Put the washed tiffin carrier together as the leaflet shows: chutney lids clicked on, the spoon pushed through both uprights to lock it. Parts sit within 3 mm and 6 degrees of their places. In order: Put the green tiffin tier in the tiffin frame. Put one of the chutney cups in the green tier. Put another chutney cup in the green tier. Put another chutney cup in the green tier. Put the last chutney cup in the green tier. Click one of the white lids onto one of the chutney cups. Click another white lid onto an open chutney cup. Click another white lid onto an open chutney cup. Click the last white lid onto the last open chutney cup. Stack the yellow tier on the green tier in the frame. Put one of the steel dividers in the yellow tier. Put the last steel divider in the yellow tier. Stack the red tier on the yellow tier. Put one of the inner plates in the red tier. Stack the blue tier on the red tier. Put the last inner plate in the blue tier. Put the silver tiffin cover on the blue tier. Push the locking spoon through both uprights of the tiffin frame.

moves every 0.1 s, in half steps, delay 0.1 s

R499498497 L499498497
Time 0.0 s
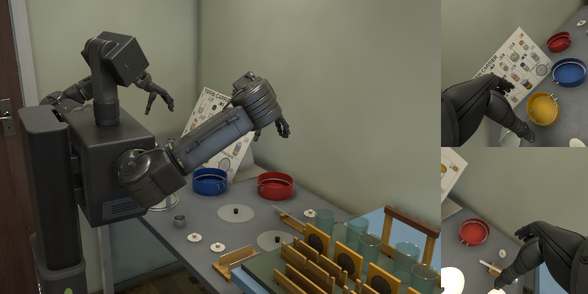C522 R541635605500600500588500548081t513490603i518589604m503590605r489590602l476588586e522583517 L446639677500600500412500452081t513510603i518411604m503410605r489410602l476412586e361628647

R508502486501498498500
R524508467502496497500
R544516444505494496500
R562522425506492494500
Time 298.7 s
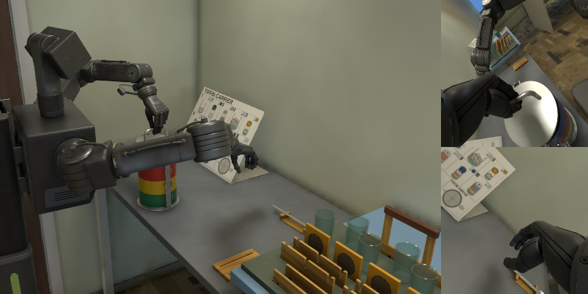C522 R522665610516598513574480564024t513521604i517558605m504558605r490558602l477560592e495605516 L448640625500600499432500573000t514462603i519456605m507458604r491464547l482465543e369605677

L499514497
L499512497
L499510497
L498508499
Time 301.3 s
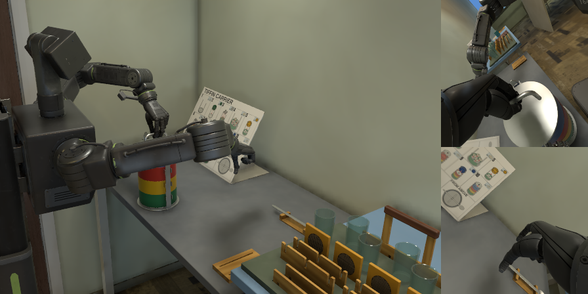C522 R522665610516598513574479564030t514509605i513567592m505537562r492534555l482533550e495605516 L448644625500600499431501573000t513465603i520453605m505455604r491464547l482465543e368606677

Rt499500488i501495500 Li500495500r500500504l500501502
Rt500507491i501495500 Lr500500502l501502503
Rt501511494 Lt500502500i500499500m500499500r500500502
Rt501510497 Ll501501502
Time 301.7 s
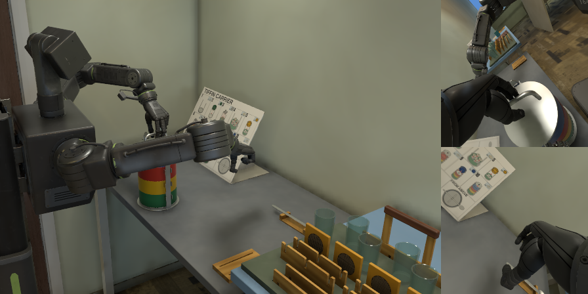C522 R522665610516598513574480564027t513508593i514559592m505537562r492534555l482533550e495605516 L448644625500600499431501573020t512477605i519444605m505444605r492466552l482467547e368606677

hold
Lr500500502
Rt500502500 Ll500499501
Rt500503500
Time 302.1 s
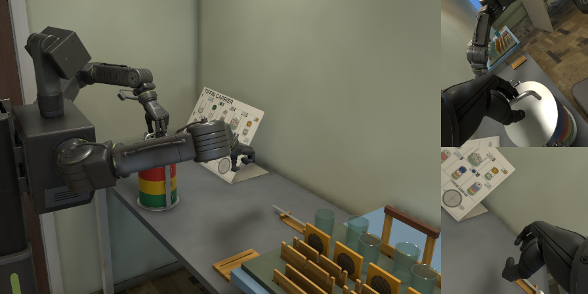C522 R522665610516598513574480564016t514518591i515557591m505537562r492534555l482533550e495605516 L448644625500600499431501573022t512478605i520444605m505444605r492466555l482468549e368606677

Rt500504500
Rt500501499i500497499
R503500495t500501500i499500500 L499494497
R521506484t500502499i500498499 L499472497
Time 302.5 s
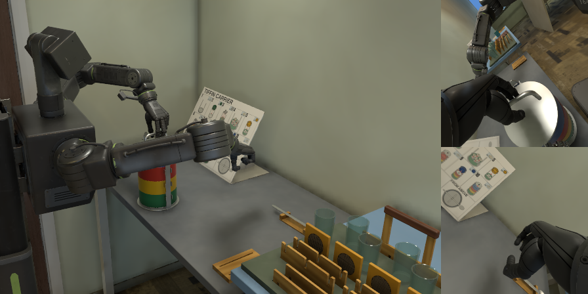C522 R522665610516598513574479564013t514521590i515556591m505537562r492534555l482533550e495605516 L448644625500600499431501573022t512478605i520444605m505444605r492466556l482467550e368606677

R544514468499502502500t501501501i500501501 L503448499
R570524451498504503500 L508438502501490498500
R589530438497506505500 L513442505500480496500
R599534433497506505500e503518474 L514458508499468495500
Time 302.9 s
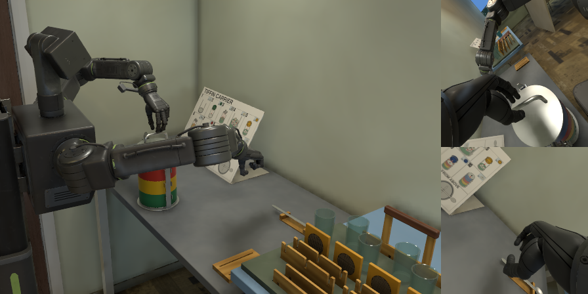C522 R531669604514598512575481563012t515522591i515556592m505537562r492534555l482533550e495607513 L449636625501600499429501571022t512478605i519444605m505444605r492466556l482467550e369604676

R603536430495506504500e502518480 L512470507498462492500
R603534430496506502500e503520488 L511478509498456492500
R600534431496506502500 L514480508498454492500
R602534432498504503500 L516480509498454492500e492478493
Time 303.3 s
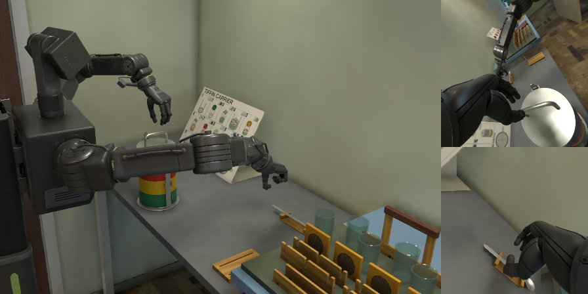C522 R549675592511599509578485561012t515522591i515556592m505537562r492534555l482533550e496610508 L452631627505600499415505552022t512478605i519444605m505444605r492466556l482467550e367602676

R600538431498504503500 L517480510498454492500
R595542435496506502500 L517480510499456490500
R584548442496506502500 L519480511499456490500
R558556460 L519480511499456490500
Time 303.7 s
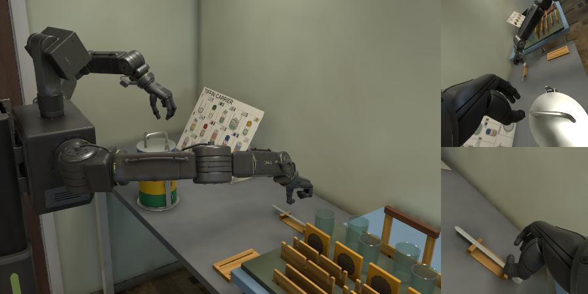C522 R566682581509599507580489559012t515522591i515556592m505537562r492534555l482533550e497617509 L456627629510599500404510527022t512478605i519444605m505444605r492466556l482467550e366598675

R532556477 L517480510499454490500
R513540489 L517478510498454492500
R502520497 L517478510498454492500
L516478512499456490500
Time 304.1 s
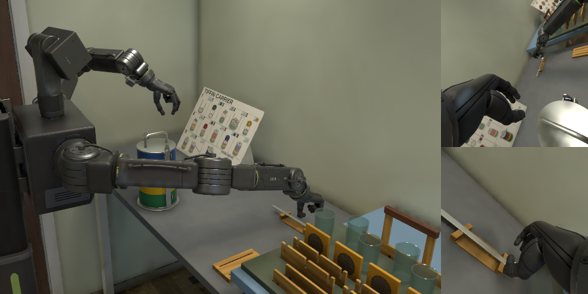C522 R573691577508599506580490558012t515522591i515556592m505537562r492534555l482533550e497626513 L459624631515599502401515499022t512478605i519444605m505444605r492466556l482467550e367595673

L516480509501458491500e524468486
L514484508500464493500
L510488506500474496500
L505494503499486497500
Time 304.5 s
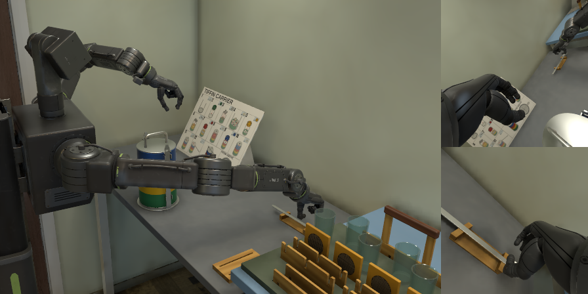C522 R573691577509599506581489558012t515522591i515556592m505537562r492534555l482533550e496627513 L462621633519598505405520475022t512478605i519444605m505444605r492466556l482467550e371590671

L500496500501494498500
hold
hold
hold
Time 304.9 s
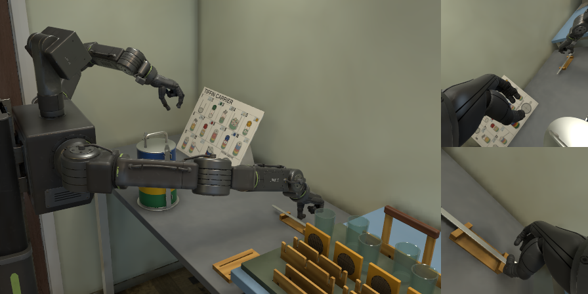C522 R573691577509599506581489558012t515522591i515556592m505537562r492534555l482533550e496627513 L463620634519598506406520471022t512478605i519444605m505444605r492466556l482467550e372588671

hold
L498500499
R495496501 L497500501
hold
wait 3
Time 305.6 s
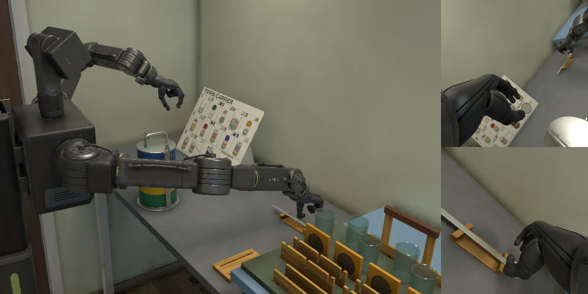C522 R572691577509599506581489558012t515522591i515556592m505537562r492534555l482533550e497627513 L463620634519598506406521471022t512478605i519444605m505444605r492466556l482467550e372589671

R498516499
R497534501
R497546501
R497544501
R497538501
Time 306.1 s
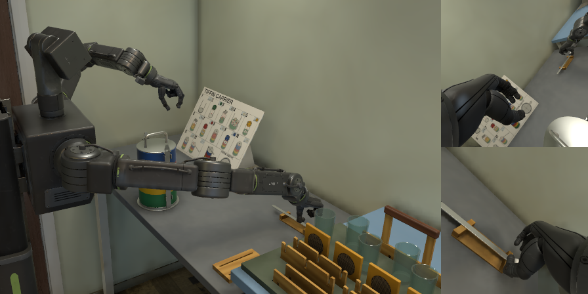C522 R572696577508599506581490558012t515522591i515556592m505537562r492534555l482533550e496630515 L463620634519598506406521471022t512478605i519444605m505444605r492466556l482467550e372589671

R497532498
R497520498
hold
hold
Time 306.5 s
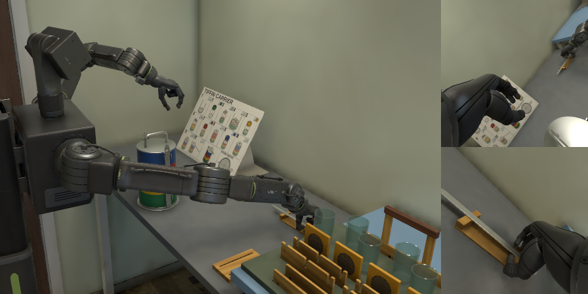C522 R572702577508599506581490558012t515522591i515556592m505537562r492534555l482533550e495635517 L463620634519598506406521471022t512478605i519444605m505444605r492466556l482467550e372589671

hold
Rt500503500i500497500
Rt500505500i501495500
hold
Ri501495500
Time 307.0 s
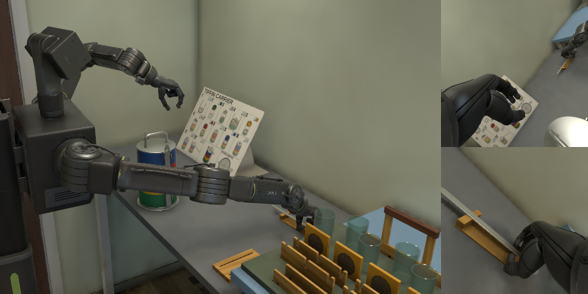C522 R573702577509599506581489558008t515525591i515553592m505537562r492534555l482533550e495635517 L463620634519598506406521471022t512478605i519444605m505444605r492466556l482467550e372589671

Ri500495500
Rt500502499i500495500
Ri500495500
Rt500503500i500499500
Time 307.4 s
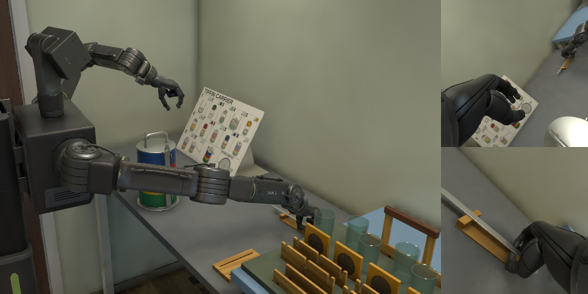C522 R573702577509599506581489558002t515527591i515548592m505537562r492534555l482533550e495635517 L463620634519598506406521471022t512478605i519444605m505444605r492466556l482467550e372589671

Rt500501499i501498498
Rt500503498i501496497m500500497r500500498l500500498
R496496500
R497484501503500502500t500504498i500495498r500500497l501500498
R498468499506500506500m500500497l501500498
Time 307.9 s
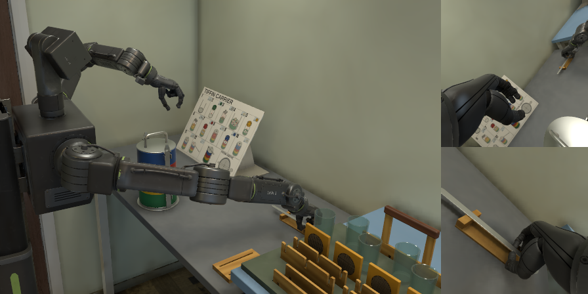C522 R573702577509599506581489558002t515528590i516547591m505537560r492534554l482533549e495635517 L463620634519598506406520471022t512478605i519444605m505444605r492466556l482467550e372589671

R497452498508498507500r500500498e504478489
R497442498506498506500m500500497r500500498l500500498
R497436498505498503500m500500497r500500498l500500498
R497432498505500503500 L497500498
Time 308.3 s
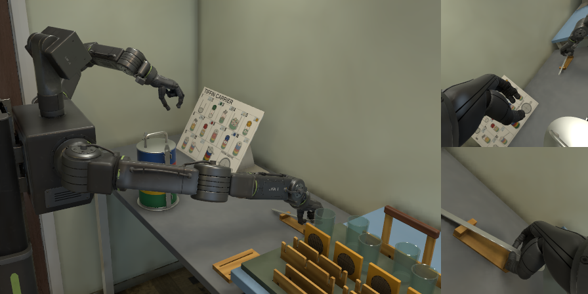C522 R572696577505599510581490558001t515528590i516546592m505537557r492534552l482533547e496631515 L463620634519598506406521471022t512478605i519444605m505444605r492466556l482467550e372588671

R496430500505500503500i501496498m500500498r500501498l500500498
R494428499505500503500
R480424498505500503500
R462424494504500505500e501446459
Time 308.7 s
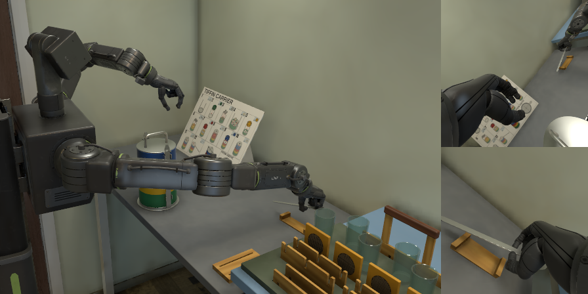C522 R572684577504599513581489558001t515528590i516546592m505537555r492534549l482533545e497625511 L463621634519598506406521471022t512478605i519444605m505444605r492466556l482467550e372588671

R426432492508498507500m500501500r500501499l500501499e493438429
R396446488510498510500e488440417
R372458486511498513500
R365462486511498513500
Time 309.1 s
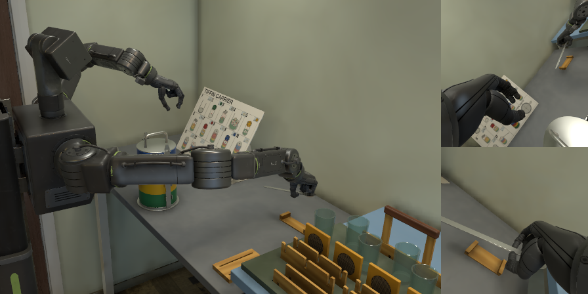C522 R562672577501599517581489558002t514528590i516546592m505537554r492535548l482534544e496615499 L463621634519598506406520471022t512478605i519444605m505444605r492466556l482467550e372589671

R362464487511498513500
R362466487509496512500
R362466487509496512500e472484433
R363464485509496512500
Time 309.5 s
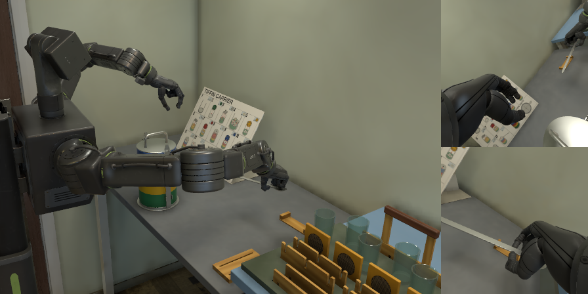C522 R539666574494597523581491558002t514528590i516546592m505538554r492535548l482534543e491609483 L463621634519598506406520471022t512478605i519444605m505444605r492466556l482467550e372589671

R363464485511498513500
R364464488511498513500
R364466488510498515500
R365468489508496514500e477498464
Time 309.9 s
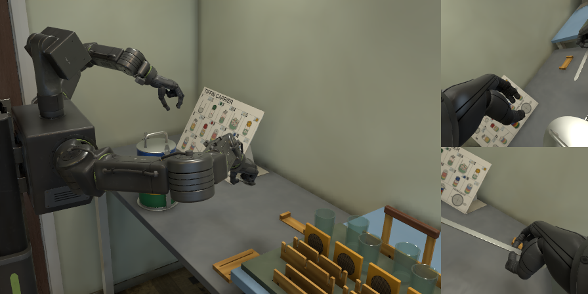C522 R515659572488595529581492558002t514528590i516546592m505538554r492535548l482534543e486608472 L463621634519598506406520471022t512478605i519444605m505444605r492466556l482467550e372589671

R374470499509496512500e484492479
R386474510508496509500t502504499
R413484523
R438492531
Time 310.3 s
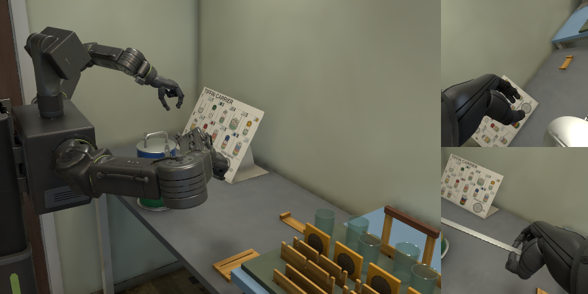C522 R493654572482592534581494559002t515528590i516546592m505538554r492535548l482534543e483608467 L463621633519598506406520471022t512478605i519444605m505444605r492466556l482467550e372589671

R466498527
hold
hold
hold
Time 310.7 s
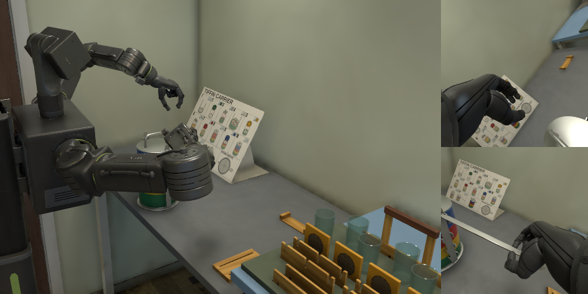C522 R485653576481592535580495559002t516528591i516546592m505538554r492535548l482534543e485606472 L463621634519598506406520471022t512478605i519444605m505444605r492466556l482467550e372589671

hold
R498502503
R498506508
R497506510
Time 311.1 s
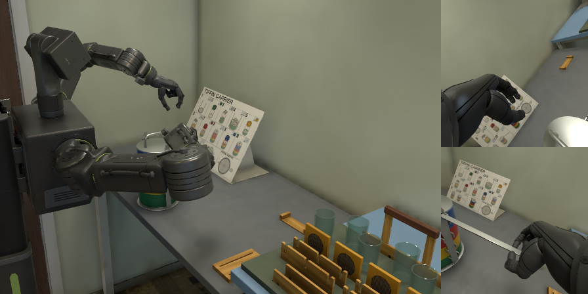C522 R485653576480592535580495559002t516528591i516546592m505538554r492535548l482534543e485606472 L463621634520598506406521471022t512478605i519444605m505444605r492466556l482467550e372589671

R496502507
R494500506
R492498507
R491498508
